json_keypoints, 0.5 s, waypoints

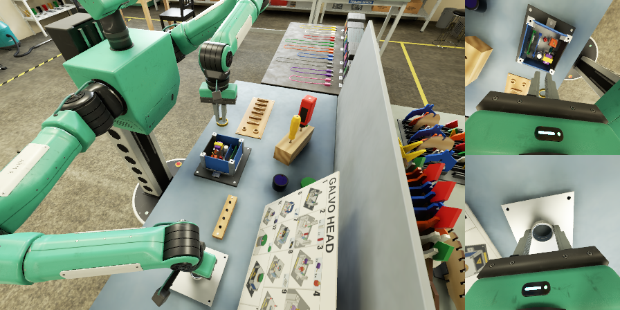R 514 -488 24, 0 1 -100, -100 0 0, 48. L 426 -61 202, 0 0 -100, -98 -19 0, 12. Base. Camera 669 -586 666, -24 61 -75, 94 33 -3
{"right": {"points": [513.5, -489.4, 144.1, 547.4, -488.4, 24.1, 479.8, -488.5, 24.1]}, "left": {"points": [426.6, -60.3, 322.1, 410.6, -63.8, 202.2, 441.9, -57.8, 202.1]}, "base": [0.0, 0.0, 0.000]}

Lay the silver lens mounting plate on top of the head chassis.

{"right": {"points": [510.8, -473.3, 183.3, 539.5, -472.3, 63.3, 482.0, -472.2, 63.3]}, "left": {"points": [521.7, -1.3, 351.5, 486.4, -22.7, 231.5, 556.4, 20.3, 231.4]}, "base": [0.0, 0.1, 0.000]}
